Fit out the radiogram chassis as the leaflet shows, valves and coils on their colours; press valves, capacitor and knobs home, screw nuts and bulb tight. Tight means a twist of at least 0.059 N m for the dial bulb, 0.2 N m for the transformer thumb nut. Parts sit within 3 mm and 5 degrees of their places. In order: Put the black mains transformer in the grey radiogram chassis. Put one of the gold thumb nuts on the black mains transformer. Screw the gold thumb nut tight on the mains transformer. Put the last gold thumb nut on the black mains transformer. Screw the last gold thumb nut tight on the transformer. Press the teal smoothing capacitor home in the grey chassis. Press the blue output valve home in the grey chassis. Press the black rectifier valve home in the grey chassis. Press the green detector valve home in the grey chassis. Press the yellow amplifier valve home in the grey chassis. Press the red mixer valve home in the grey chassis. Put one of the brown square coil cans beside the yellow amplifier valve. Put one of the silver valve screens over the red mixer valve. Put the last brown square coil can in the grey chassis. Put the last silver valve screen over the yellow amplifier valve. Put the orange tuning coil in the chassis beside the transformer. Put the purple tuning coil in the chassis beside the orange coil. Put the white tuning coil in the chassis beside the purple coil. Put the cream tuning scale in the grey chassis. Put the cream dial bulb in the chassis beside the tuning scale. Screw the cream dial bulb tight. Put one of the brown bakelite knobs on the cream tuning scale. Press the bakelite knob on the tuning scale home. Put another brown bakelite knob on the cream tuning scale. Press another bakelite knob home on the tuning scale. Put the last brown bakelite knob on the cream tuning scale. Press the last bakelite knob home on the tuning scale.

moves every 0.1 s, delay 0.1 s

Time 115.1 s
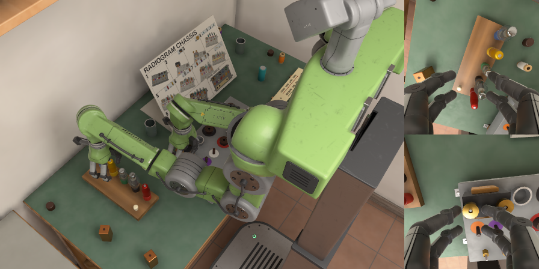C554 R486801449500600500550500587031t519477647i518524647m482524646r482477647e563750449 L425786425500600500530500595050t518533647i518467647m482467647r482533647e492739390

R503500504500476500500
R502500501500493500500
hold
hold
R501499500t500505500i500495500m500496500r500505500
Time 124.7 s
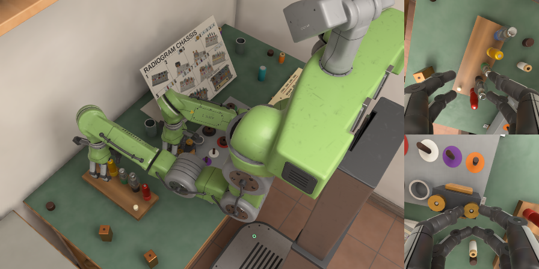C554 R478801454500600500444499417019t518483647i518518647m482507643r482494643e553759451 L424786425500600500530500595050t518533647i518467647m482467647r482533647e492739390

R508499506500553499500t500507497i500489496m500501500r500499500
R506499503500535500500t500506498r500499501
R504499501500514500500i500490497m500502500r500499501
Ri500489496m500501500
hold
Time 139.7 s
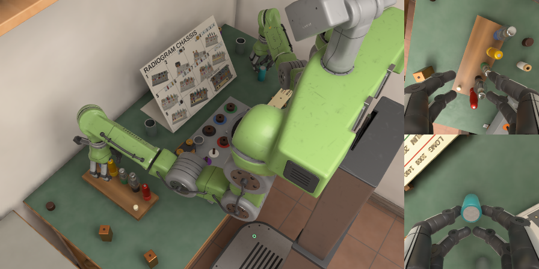C554 R566816575500600500405500469025t518480646i518520646m482504640r482494640e581752499 L425786425500600500530500595050t518533647i518467647m482467647r482533647e492739390

R498476496t500536480i500451468m500469479r500531479
R494456493i500451467
R485448485
R475455476
R465469467
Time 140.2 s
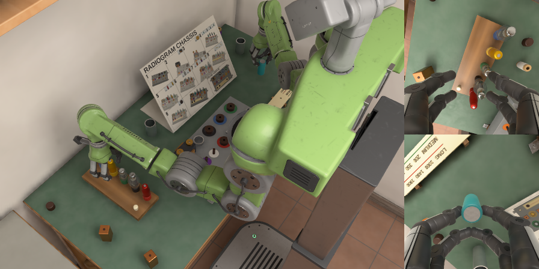C554 R562801571500600500405500470024t518481646i518521646m482503640r482494641e579750495 L425786425500600500530500595050t518533647i518467647m482467647r482533647e492739390

R459481463
R456489461
R456492461
R457494459
R458495457
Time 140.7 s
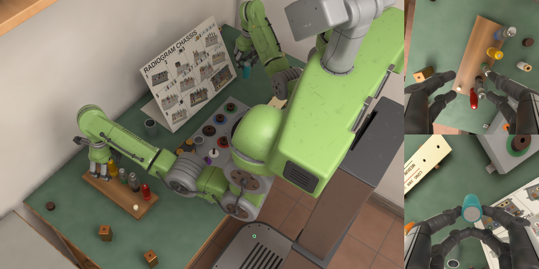C554 R541793552500600501405500470024t518481646i518521646m482503640r482494641e573752484 L425786425500600500530500595050t518533647i518467647m482467647r482533647e492739390

R460495455e490499479 Le499501501
R462496454
R465496453
R467497451
R468496450
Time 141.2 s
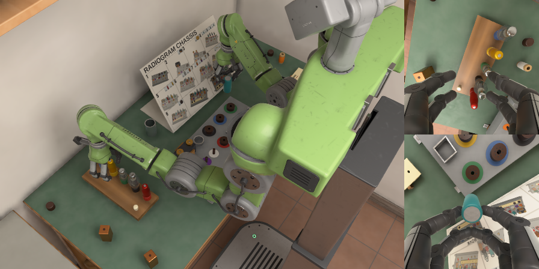C554 R524791532500600500405501470024t518481646i518521646m482503640r482494641e570752474 L425786425500600500530500595050t518533647i518467647m482467647r482533647e492739390

R471497449
R473497448
R476497446
R477497446
R478497446
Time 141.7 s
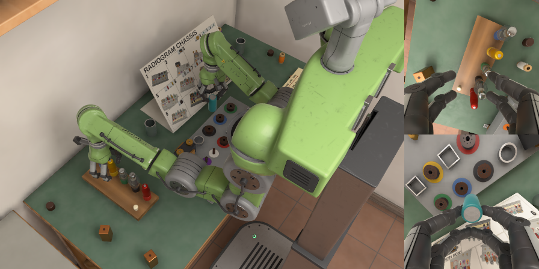C554 R508789503500600501405501470024t518481646i518521646m482503640r482494641e569754462 L425786425500600500530500595050t518533647i518467647m482467647r482533647e492739390

R479498450
R481499455
R485504464
R490510473
R495514484
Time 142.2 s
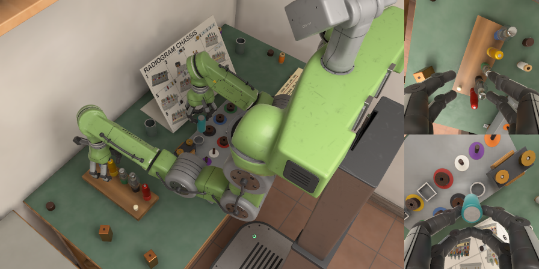C554 R498790480500600501405501470024t518481646i518521646m482503640r482494641e567756457 L425786425500600500530500595050t518533647i518467647m482467647r482533647e492739390

R498514493
R500508498
R501503500
R502500500499500500500
hold
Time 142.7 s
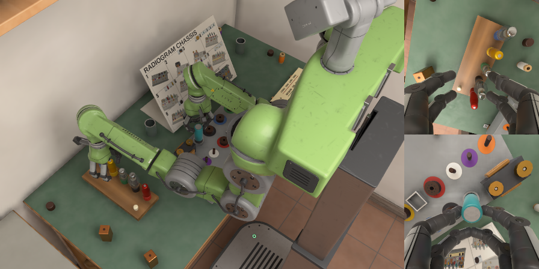C554 R497795477500600500405500470024t518481646i518521646m482503640r482494641e567759456 L425786425500600500530500595050t518533647i518467647m482467647r482533647e492739390

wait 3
R502499500
R502499501
hold
R502500500
hold
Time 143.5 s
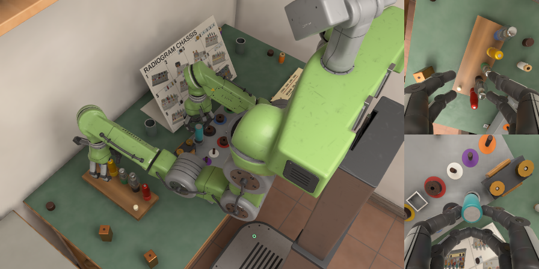C554 R498795477500600499405500470024t518481646i518521646m482503640r482494641e567759456 L425786425500600500530500595050t518533647i518467647m482467647r482533647e492739390

hold
R501501500
R501503500500500501500
R501505500501500502500
R501505500
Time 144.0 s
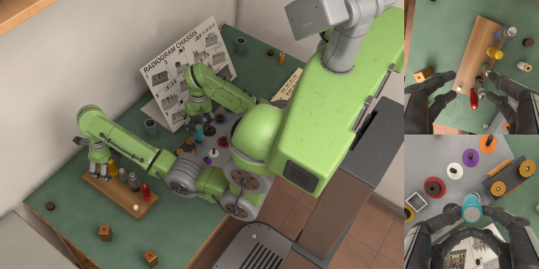C554 R498796477500600499405500470024t518481646i518521646m482503640r482494641e568761456 L425786425500600500530500595050t518533647i518467647m482467647r482533647e492739390

R501505500
R501504500
R501504500
R501505500
R501506500
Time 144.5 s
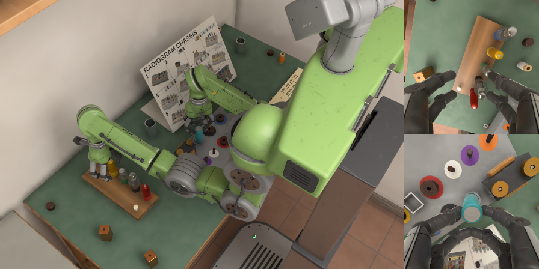C554 R498799478499600500405499470024t518481646i518521646m482503640r482494641e568762456 L425786425500600500530500595050t518533647i518467647m482467647r482533647e492739390

R501507500
R502506500
hold
hold
R502507500
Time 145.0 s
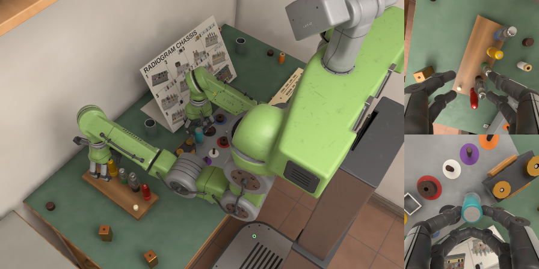C554 R497801478498600500405498470024t518481646i518521646m482503640r482494641e568763456 L425786424500600500530500595050t518533647i518467647m482467647r482533647e492739390

R502510500
R502512500
R502513499
R502511500
hold
